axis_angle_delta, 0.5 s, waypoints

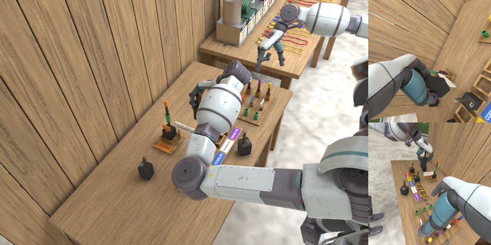R 547 -461 291, -27 22 -94, 65 76 0, 74, tips 22 -6 153, 21 122 155, 8 54 93. L 683 -52 281, 11 45 -88, -97 24 0, 44, tips 21 -23 153, 30 -87 154, 5 -88 154. Base. Camera 150 735 1242, 42 -52 -74, -82 -57 -7

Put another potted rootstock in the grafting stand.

right position: 0.0 0.0 0.0; rotation: 0.66 -0.53 -0.53 0.1; gripper: 7.4; thumb: 0.0 0.0 0.0; index: 0.0 0.0 0.0; middle: 0.0 0.0 0.0
left position: -3.9 -6.8 -14.9; rotation: 0.02 0.00 1.00 17.0; gripper: 3.0; thumb: 0.1 -2.4 -0.5; index: 0.0 1.6 -0.4; middle: 0.0 0.8 -0.2
base: 0.0 0.0 0.0
